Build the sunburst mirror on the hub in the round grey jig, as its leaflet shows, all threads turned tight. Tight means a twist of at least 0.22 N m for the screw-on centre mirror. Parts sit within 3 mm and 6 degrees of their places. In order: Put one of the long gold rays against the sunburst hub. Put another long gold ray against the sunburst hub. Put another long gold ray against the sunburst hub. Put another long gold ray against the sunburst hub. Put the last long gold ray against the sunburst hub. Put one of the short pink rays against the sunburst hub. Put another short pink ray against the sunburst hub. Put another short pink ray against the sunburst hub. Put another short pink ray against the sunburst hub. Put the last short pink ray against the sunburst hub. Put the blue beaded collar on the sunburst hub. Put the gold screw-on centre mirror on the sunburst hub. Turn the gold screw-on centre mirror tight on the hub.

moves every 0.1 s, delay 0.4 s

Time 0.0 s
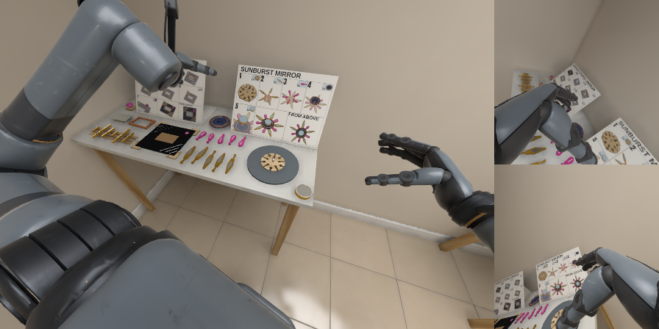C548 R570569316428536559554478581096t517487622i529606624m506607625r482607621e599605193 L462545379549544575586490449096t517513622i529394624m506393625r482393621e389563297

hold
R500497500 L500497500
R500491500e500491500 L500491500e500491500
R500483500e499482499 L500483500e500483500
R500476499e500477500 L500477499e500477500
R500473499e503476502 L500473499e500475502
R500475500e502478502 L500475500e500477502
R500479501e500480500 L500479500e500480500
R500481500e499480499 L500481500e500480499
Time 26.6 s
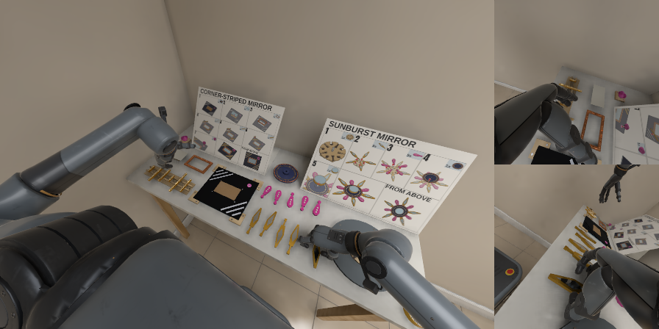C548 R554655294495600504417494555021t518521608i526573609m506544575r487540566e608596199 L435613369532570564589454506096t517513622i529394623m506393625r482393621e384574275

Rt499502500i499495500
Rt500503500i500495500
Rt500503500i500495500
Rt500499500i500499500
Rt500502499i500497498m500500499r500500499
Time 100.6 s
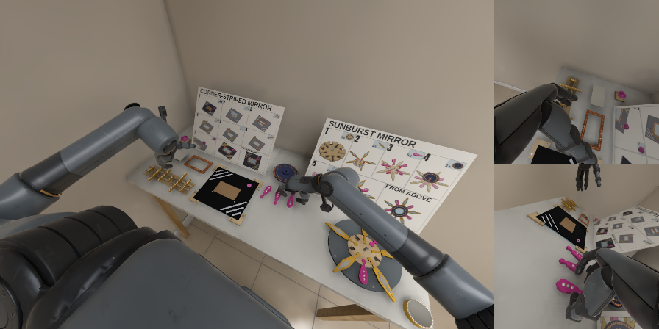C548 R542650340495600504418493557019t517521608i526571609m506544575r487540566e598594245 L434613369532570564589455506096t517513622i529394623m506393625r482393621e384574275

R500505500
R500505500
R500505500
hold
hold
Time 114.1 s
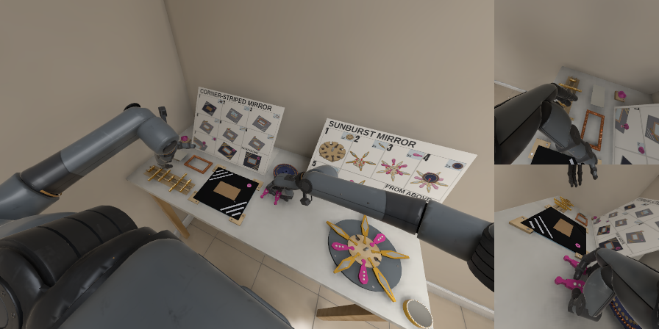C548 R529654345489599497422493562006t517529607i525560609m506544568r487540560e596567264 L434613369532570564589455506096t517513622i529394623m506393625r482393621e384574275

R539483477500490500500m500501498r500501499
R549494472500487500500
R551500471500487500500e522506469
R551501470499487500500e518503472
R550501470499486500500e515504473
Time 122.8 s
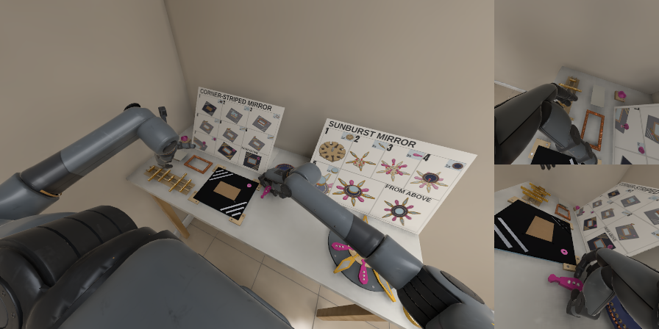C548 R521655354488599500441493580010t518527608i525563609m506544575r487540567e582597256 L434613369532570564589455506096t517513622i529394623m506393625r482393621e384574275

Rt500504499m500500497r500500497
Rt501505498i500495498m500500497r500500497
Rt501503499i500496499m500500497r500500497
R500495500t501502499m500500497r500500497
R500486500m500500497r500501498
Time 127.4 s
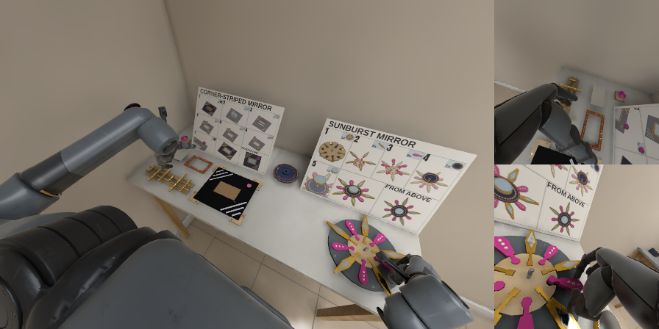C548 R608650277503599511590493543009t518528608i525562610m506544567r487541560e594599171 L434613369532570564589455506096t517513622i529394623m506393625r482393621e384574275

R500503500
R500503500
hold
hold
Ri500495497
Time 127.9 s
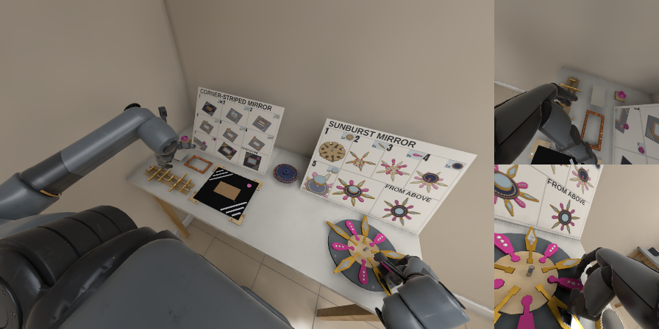C548 R609651277503599511590493542009t518528608i525562610m506544567r487541560e593600171 L434613369532570564589455506096t517513622i529394623m506393625r482393621e384574275

Ri500496498
Rt500501500i500499500
Rt500499500i500501500
R500500500t500498500i500502500
R500497500t500497501i500502500
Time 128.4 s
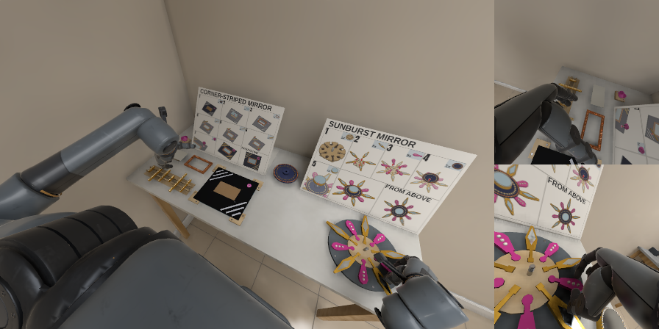C548 R609652277503599511590493542009t518528608i525562610m506544567r487541560e593600171 L434614369532570564589455506096t517513622i529394623m506393625r482393621e384574275

R500488500t500496501i500503500
R499478501t500494500i501507500m500500501r500500501e507493500
R494470506501495499500t500496499i501507499m500499504r500499504
R489467514502489498500t500499499i501504499m500500505r500499505
R482476523503483497500m500500505r500499505
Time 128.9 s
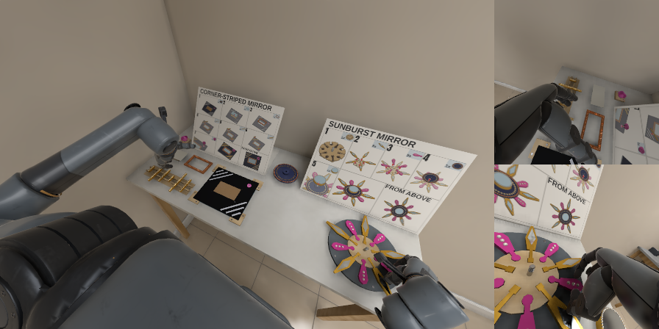C548 R608652277503599511590493542011t517526608i525564610m506544567r487541560e593600171 L434614369532570564589455506096t517513622i529394623m506393625r482393621e384574275

R475489531504479496500m500500504
R470497535504478495500r500500502
R466499537505480493500m500500502e505511524
R462499538506482492500e501515529
R461499538506485492500e496519531
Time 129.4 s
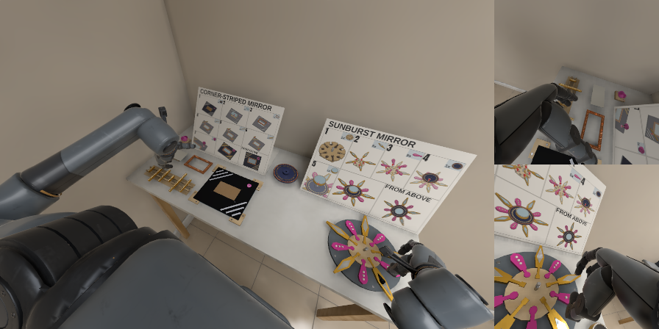C548 R602637285504599515580488559019t518522607i526571609m506544572r487540565e598597175 L434614369532570564589455506096t517513622i529394623m506393625r482393621e384574275

R460499538506485491500e494519535
R460499538504485490500e495516538
R460500538502484489500e496512542
R461500538500483488500e497507544
R464499537498482487500e498502545
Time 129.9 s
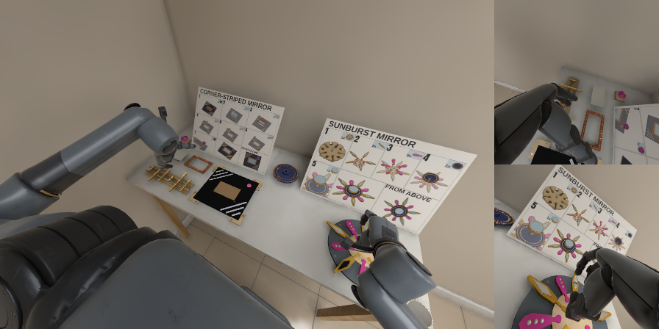C548 R583636306511596527553472580018t518522607i526571609m506544575r487540566e598606191 L434613369531570564589455506096t517513622i529394623m506393625r482393621e384574275

R466499537496481487500e499497546
R470500536496480488500e501492543
R474501536496478488500e503487540
R478501536496476488500e506482538
R482501536497475489500
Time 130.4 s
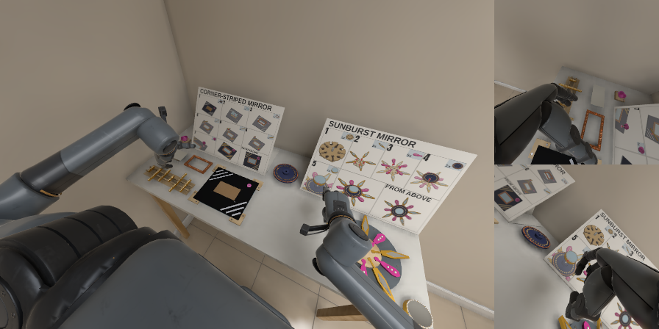C548 R564636325523592532522463590018t518522607i526571609m506544575r487540566e597609211 L434613369531570564589455506096t517513622i529394623m506393625r482393621e384574275

R485501536497475489500
R486501538496476489500
R487501543497478488500
R489501546498482488500
R492504547499489490500
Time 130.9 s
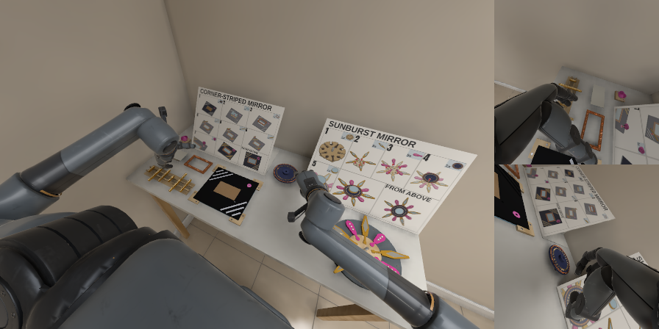C548 R550636347531587538469472591018t518522607i526571609m506544575r487540566e598599237 L434613369531570564589455506096t517513622i529394623m506393625r482393621e384574275

R495508543500495492500
R498514527500498496500
R500516511500499499500
R501512502
R501506500
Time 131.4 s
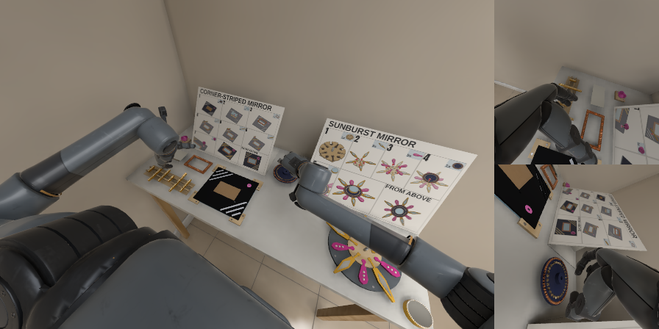C548 R544638371537582544438487577018t518522607i526571609m506544575r487540566e589587259 L434613369531571564589455506096t517513622i529394623m506393625r482393621e384574275

hold
hold
hold
hold
R500505498t500497500i500503500
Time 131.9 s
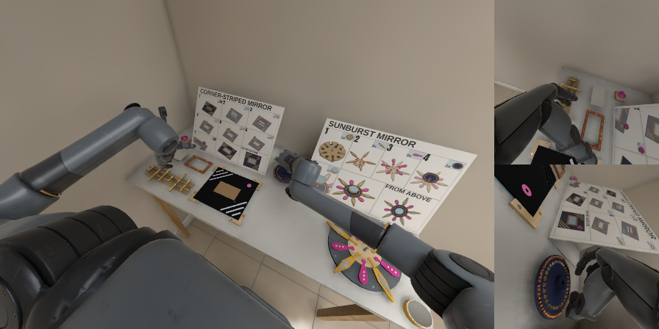C548 R544643376538581544436488576018t518522607i526571609m506544575r487540566e585589261 L434613369531570564589455506096t517513622i529394623m506393625r482393621e384574275

R499510497500500499500t500495500i501504500e498503499
R499510498e497503500
R500508499i500502500e498503499
R500508499
R500507499
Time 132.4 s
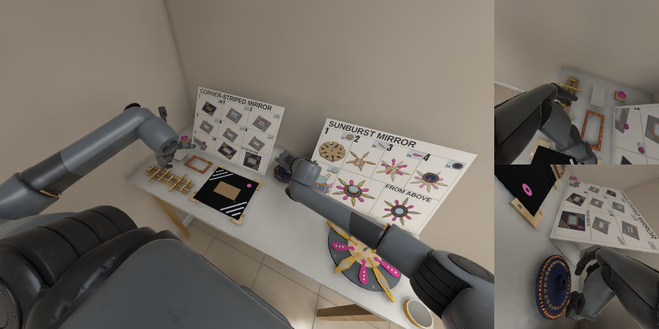C548 R544644376538581545436488576019t517522607i526571609m506544575r487540566e585590261 L434613369532570564589455506096t517513622i529394623m506393625r482393621e384574275

R500506499
R500505500
hold
hold
Rt500503500i500497500
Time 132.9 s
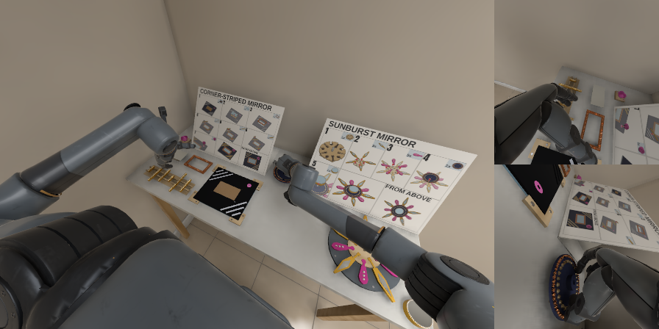C548 R543649375539581544436489576025t517518607i527575609m506544575r487540566e584592260 L434613369532570564589455506096t517513622i529394623m506393625r482393621e384574275

Rt500505500i499495500
hold
Ri499495500
Rt500502500i499495500
Ri499495500
Rt500502500i500495500
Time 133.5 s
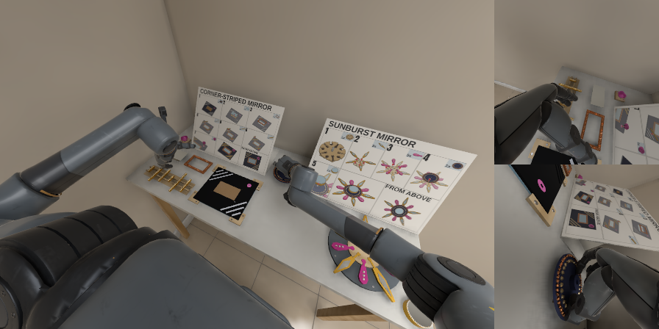C548 R543650375539581545436489576022t517520607i526573609m506544575r487540566e583592260 L434613369532570564589455506096t517513622i529394623m506393625r482393621e384574275

Rt500503500i500495500
Rt500504500i500495500
Rt500499500i500499500
Rt500502499i500498498m500500499r500500499
R501501500t501505498i500495497m500500497r500500497
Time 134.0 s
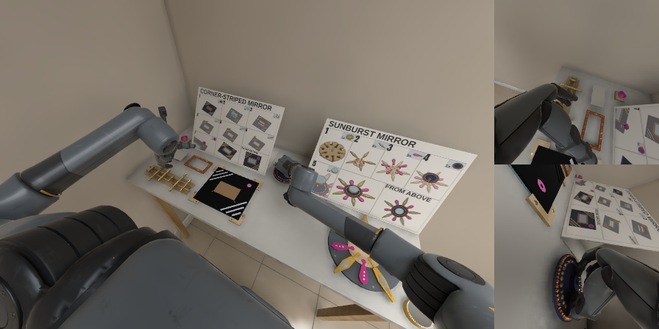C548 R543650375539581545436489576014t517524607i526565609m506544575r487540566e583592260 L434613369532570564589455506096t517513622i529394623m506393625r482393621e384574275

Rt501505499i500496499
Rt500501500i500498500m500500497r500500497
R500501500m500500497r500500497
Rm500500497
R500502500m500500497r500501498
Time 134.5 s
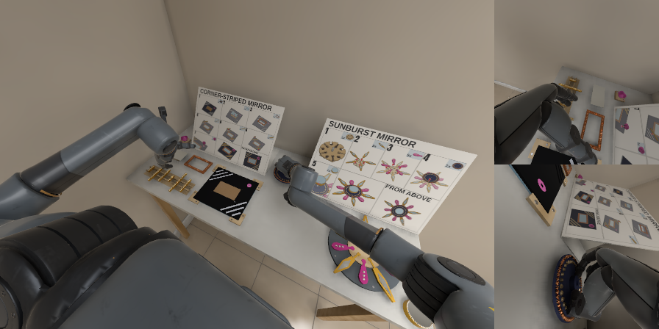C548 R544650375539581544436489576011t517526607i525563608m506544573r487540564e583592260 L434613369532570564589455506096t517513622i529394623m506393625r482393621e384574275

Rt501502499i500497499m500500497r500501498
Rt501503499i500496499m500500497r500501498
Rt501503498i500496498m500500497r500501497
Rt501504498i500495498m500500497
R500500500i500494498r500501498
R500492500m500501498
R499481499i499495498r500501499
R498469494t500500499i500497499
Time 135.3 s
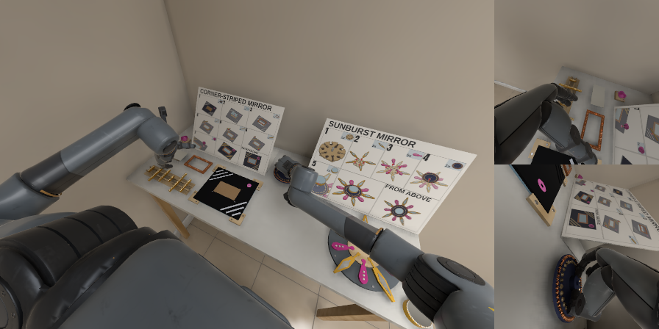C548 R544650375539581545436488576011t517527607i525564608m506544566r487542558e583592260 L434613369532570564589455506096t517513622i529394623m506393625r482393621e384574275

R496464486500501500500m500500501r500500501
R493473472m500499502e521493488
R492486458500502501500t500501499e522502479
R501496453500503501500t501502499i500496498m500500501e523508471
R513499453501504500500t501503499i500495498m500501499r500500499e524508466
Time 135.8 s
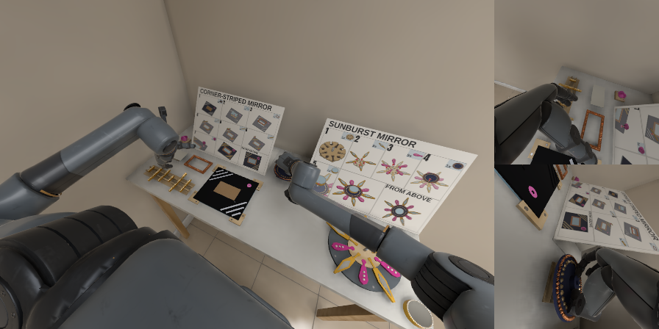C548 R543643374539581545436489576011t517527607i526564609m506545563r486543557e587589260 L434613369532570564589455506096t517513622i529394623m506393625r482393621e384574275

R523501456501505500500t501504499e525505462
R529501459500505500500i499494497
R532501461500505500500m500500499
R533501462501506500500t500506498i499492497
R535501463501507500500
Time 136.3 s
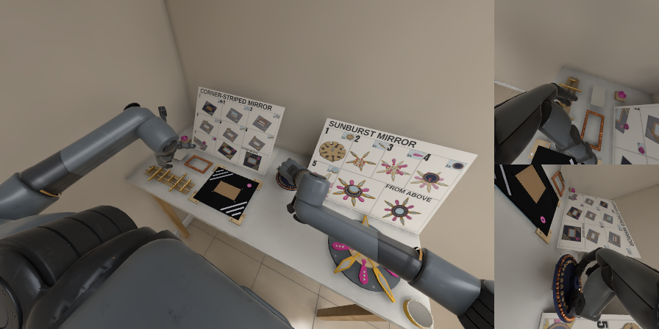C548 R543635353540580544440487579011t517527607i525564609m506545565r486543558e599590247 L435613369532570564589454506096t517513622i529394623m506393625r482393621e384574275

R536500465501507500500e516490458
R536501465500506499500
R535500464499505499500
R533500463498504499500
R532500462497503499500
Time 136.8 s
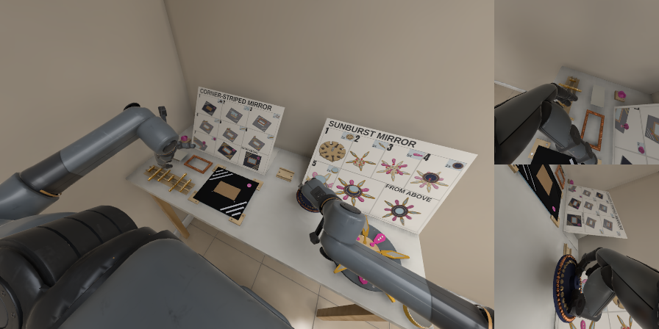C548 R562635330544580541449485585011t516527608i525563609m506545564r486542557e612588220 L434613369532570564589455506096t517513622i529394623m506393625r482393621e384574275

R532498462497503498500e507469461
R533498462e504464461
R532499465499502500500
R528500469500502501500
R518506480t503505498i500494498
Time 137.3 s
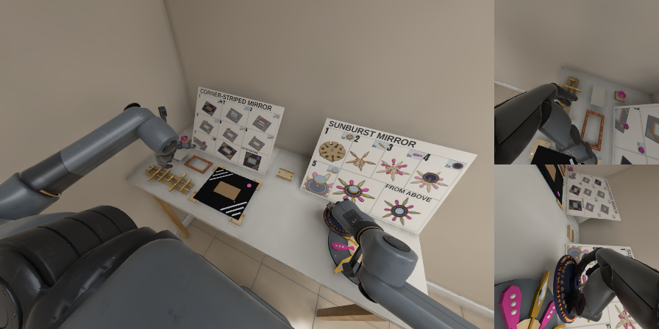C548 R579635312548580536455487588010t516527608i525563609m506545564r486542557e617580201 L434613369532570564589455506096t517513622i529394623m506393625r482393621e384574275

R509512491t503504498
R503511498500501500500t502503498i499495498
R501505500t501502499i500496499m500500501
Rm500499502r500500501
hold
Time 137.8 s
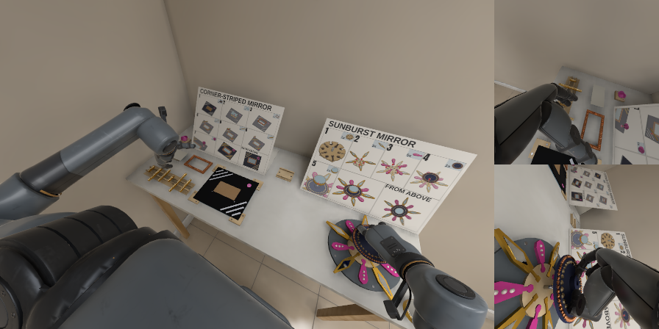C548 R594635294549580534458488590011t516527608i525563609m506545564r486542557e617564183 L434613369532570564589455506096t517513622i529394623m506393625r482393621e384574275

R500500500m500499502r500499502
hold
hold
R500502500501500501500
R500504500
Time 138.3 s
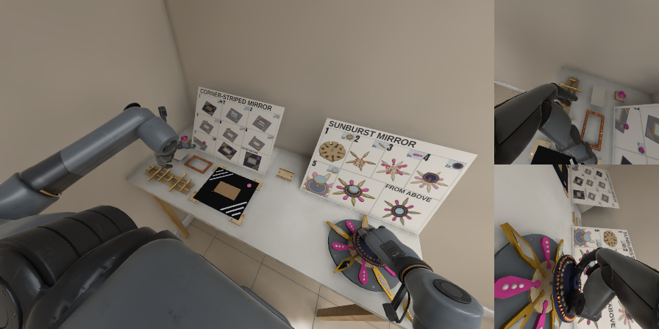C548 R595638294549580533459488590010t517527608i525564610m506544566r487542558e616565182 L434613369532570564589455506096t517513622i529394623m506393625r482393621e384574275

R500506500501500501500
R500506500501500502500
R500506500
R499505500501500501500
R500505499
R500506499
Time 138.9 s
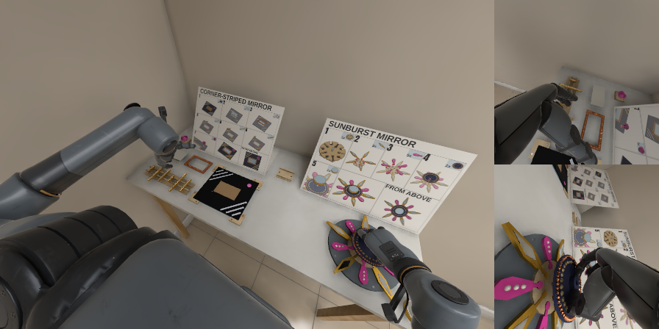C548 R595640294548581534459487590010t517527608i525564610m506544566r487542559e616567182 L434613369532570564589455506096t517513622i529394623m506393625r482393621e384574275

R500505500
R500505500
R500505500
R500505500
R500505500
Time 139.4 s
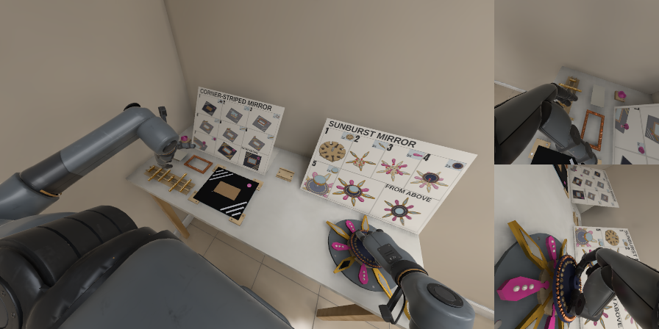C548 R595643294547581535459485590010t517527608i525564610m506544566r487542559e615569181 L434613369532570564589455506096t517513622i529394623m506393625r482393621e384574275

R500506500
R500506500
R500505500
R500505500
R500505500
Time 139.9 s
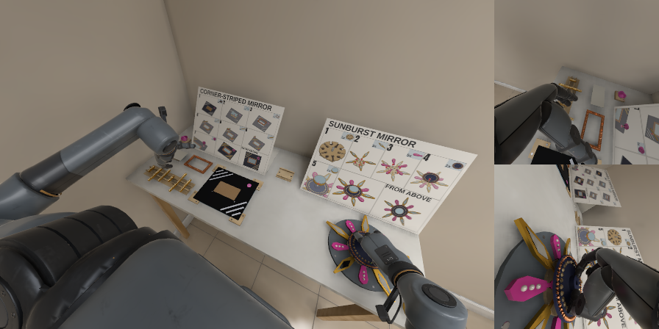C548 R595646294547581535459485590010t517527608i525564610m506544566r487542559e614572181 L434613369532570564589455506096t517513622i529394623m506393625r482393621e384574275

R500503500
hold
hold
Re498503497
Re491514491
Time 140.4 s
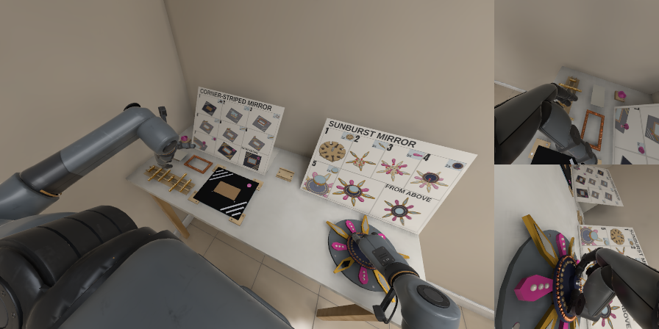C548 R595649294547581535459485590010t517527608i525564610m506544566r487542559e614574181 L434613369532570564589455506096t517513622i529394623m506393625r482393621e384574275

Re486521485
Ri500495497e482525484
Rt501503499i500494497e480526484
Ri500493497m500501499r500501499e478526486
Rt501504498m500501498r500501498e476526487
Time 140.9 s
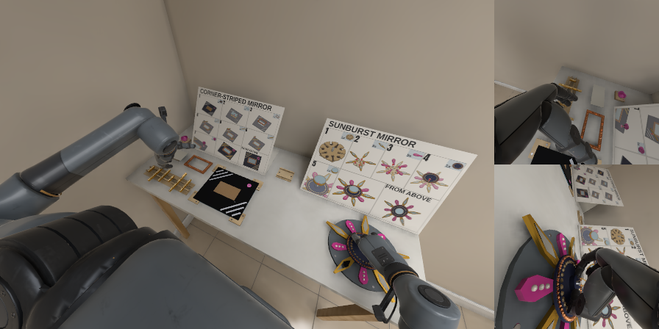C548 R595649294547581535459485590010t517527608i525564610m506544566r487542559e611579178 L434613369532570564589455506096t517513622i529394623m506393625r482393621e384574275

Rt501505498i499492497e474526488
Rt501506498i499492496m500500498e472527490
Rt501505498i499493497e472525492
Rt501503499i499495498e482516495
R500500500t502502499i500496498m500500501
